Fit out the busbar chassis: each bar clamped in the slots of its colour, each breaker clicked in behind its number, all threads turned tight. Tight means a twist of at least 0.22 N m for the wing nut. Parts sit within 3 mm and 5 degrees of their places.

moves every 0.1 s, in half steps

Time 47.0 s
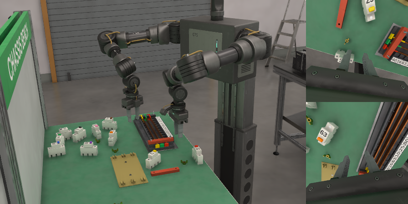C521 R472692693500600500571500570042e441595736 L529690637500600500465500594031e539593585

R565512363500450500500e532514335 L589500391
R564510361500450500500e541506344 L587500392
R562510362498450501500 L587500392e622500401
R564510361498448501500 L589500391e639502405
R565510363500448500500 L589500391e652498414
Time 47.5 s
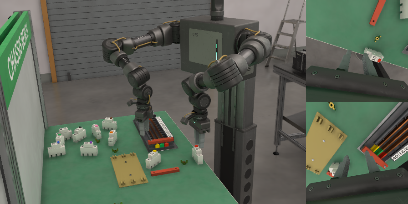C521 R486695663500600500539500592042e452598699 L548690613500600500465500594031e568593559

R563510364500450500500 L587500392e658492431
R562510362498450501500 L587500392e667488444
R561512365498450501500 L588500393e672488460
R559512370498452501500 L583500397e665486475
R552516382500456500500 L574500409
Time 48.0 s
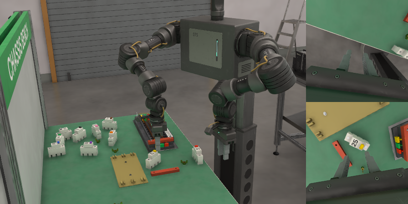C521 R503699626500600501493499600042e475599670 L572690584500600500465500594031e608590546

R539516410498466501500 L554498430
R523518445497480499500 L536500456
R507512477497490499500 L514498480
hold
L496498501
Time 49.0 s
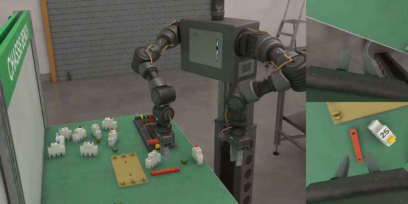C521 R509703612500600500475500597042e489603661 L580690573500600500465500594031e624589546

R498584501500502500500e530572502
R501588502e532576506
R501572502e528562507
R500542500e520538504
R500518500
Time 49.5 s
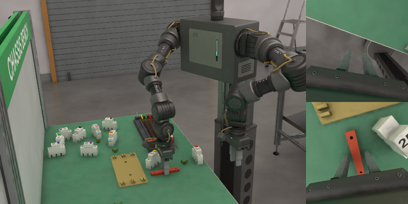C521 R509721612500600500476500597042e496618662 L580690573500600500465500594031e624589546

hold
hold
R499500503500500500469
R498500501
hold
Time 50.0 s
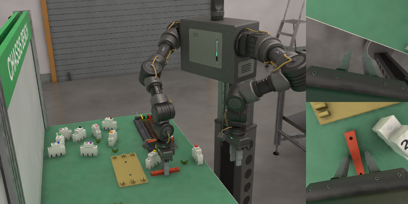C521 R509722612500600500476500597042e496618662 L580690573500600500465500594031e624589546

hold
hold
hold
hold
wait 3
R501482502
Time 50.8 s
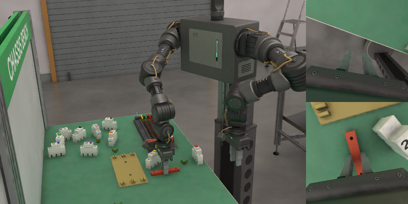C521 R509721612500600500476500597021e497618662 L580690573500600500465500594031e624589546

R499460503e473484507
R493422509
R486394522
R470384547e408418534
R454394575e396422553
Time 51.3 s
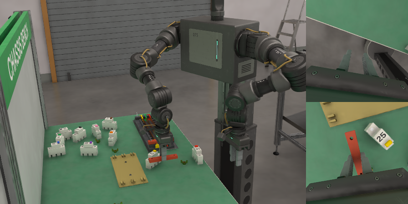C521 R506703616500600499476500597021e483607666 L580690573500600500465500594031e624589546

R436426603e386444580
R427462618e394470592
R425486632
R433496637
R445502642
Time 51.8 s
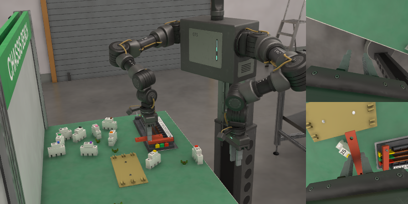C521 R490693644500600499476501597021e457599689 L580690573500600500465500594031e624589546

R455502645
R466500647e441496622
R475500648e451496623
R481500648e460494624
R488500648500502500500
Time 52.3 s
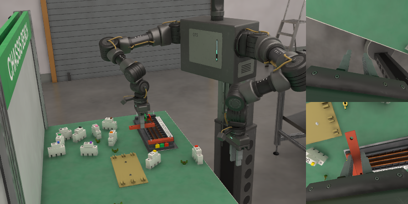C521 R482693680500600499476500597021e444599720 L580690573500600500465500594031e624589546

R494500648
R499500651
R503500649502500499500
R507500648
R509500647
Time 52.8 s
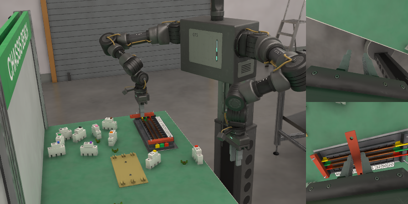C521 R482693716500600499477501597021e442600756 L580690573500600500465500594031e624589546

R511500649
R509502647
R510508645
R508528635
R508546616
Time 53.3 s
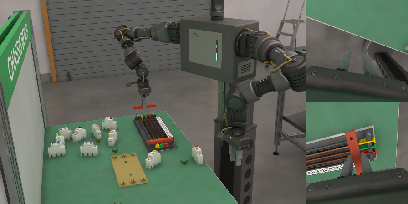C521 R484695752500600500477500597021e462597802 L580690574500600500465500594031e624589546

R503552575
R500544536
R497526510
R498510501
hold
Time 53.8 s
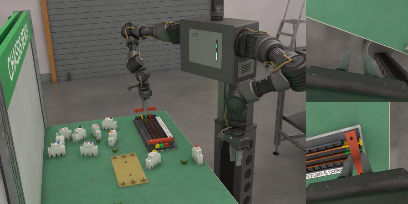C521 R484704762500600500477500597021e469595810 L580690573500600500465500594031e624589546

hold
hold
hold
R499502496
R499506496
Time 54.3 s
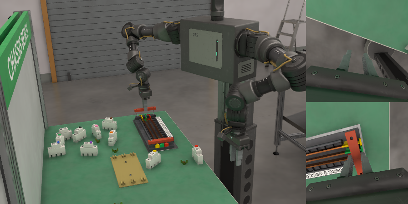C521 R485704762500600500477500597021e469595810 L580690574500600500465500594031e624589546

R499510498
R500512500
R501512502
R500512500
R500512500
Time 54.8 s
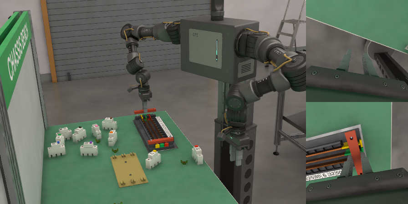C521 R484707762500600500477500597021e468597809 L580690573500600500465500594031e624589546

R500512500
R502512499
R502512499
R500512500
R500512500
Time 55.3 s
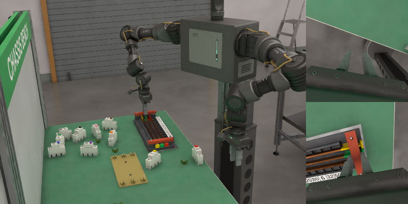C521 R485710762500600500477500597021e466599807 L580690573500600500465500594031e624589546

R500510500
R500510500
R500508500
hold
R500500500
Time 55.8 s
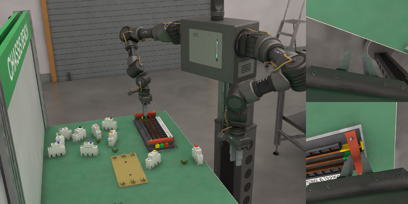C521 R484712762500600500477500597021e466599806 L580690573500600500465500594031e624589546

hold
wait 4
R500500500500500500510
hold
R500498500
hold
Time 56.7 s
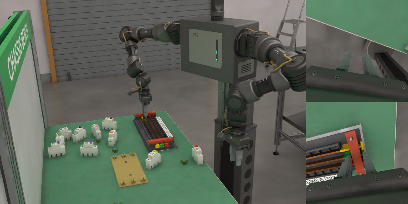C521 R484712762500600500477500597031e466599806 L580690573500600500465500594031e624589546

hold
R499486498
R495470493500502500500
R478450474500510500500
R456440454500518500500
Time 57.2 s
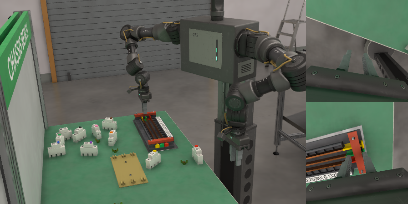C521 R483707760500600500479500598031e466597807 L580690574500600500465500594031e624589546

R431450429500526500500
R412468412502532499500
R404486400502534499500
R403496398502536499500e436508401
R403500398501536502500e443504401
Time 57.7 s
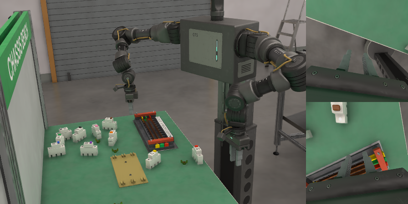C521 R463699739501600500505500600031e454598791 L580690573500600500465500594031e624589546

R403498398501536502500e450504399
R406498399500536500500e458502402
R405500397500536500500
R404500400501536502500
R406500399501536502500
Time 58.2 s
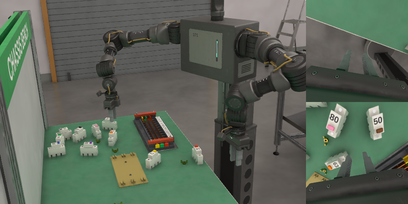C521 R441699717500600500533499595031e444599766 L580690573500600500465500594031e624589546

R410502406498534501500
R417506412498530501500
R438512437501522502500
R461514461501514502500
R481510483
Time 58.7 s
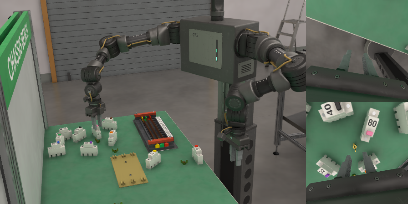C521 R422701697501600501555499584031e441603745 L580690573500600500465500594031e624589546

hold
hold
hold
hold
R500514500500502500500
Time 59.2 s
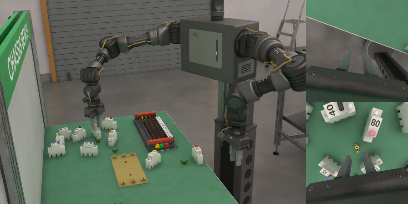C521 R421701695500600500556500583031e441603744 L580690574500600500465500594031e624589546

R500528500500504500500
R500544500500506500500
R500554500e507528483
R500566500500504500500e509534478
R500572500
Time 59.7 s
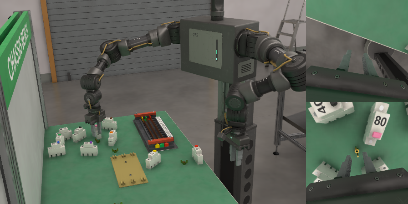C521 R421712695500600500559500581031e443609741 L580690573500600500465500594031e624589546

R500562500
R500542500
R501520502
hold
hold
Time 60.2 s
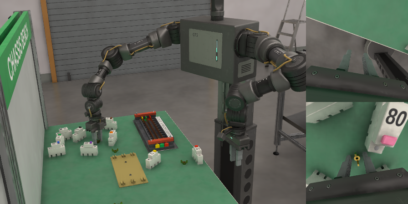C521 R421722695500600500559500580031e445615738 L580690573500600500465500594031e624589546

R500498500500500500476
hold
hold
hold
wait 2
R502484499
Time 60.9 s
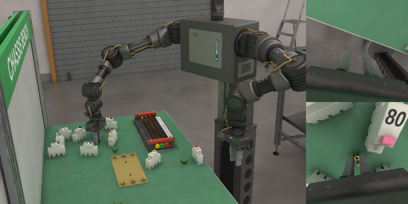C521 R421722695500600500559500580014e445615738 L580690573500600500465500594031e624589546

R504464499498498501500
R509428495498496501500
R519400493500490500500
R545386484500478500500
R574394475502466499500e488436515
